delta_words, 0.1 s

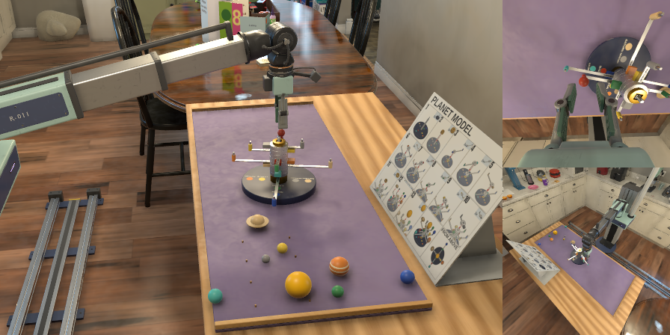R 70 661 1525, 1 100 -2, 14 -2 -99, 35. Camera 819, -1 47 88, 100 2 0

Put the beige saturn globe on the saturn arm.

R left 11 up 33 near 49 tipaway 0
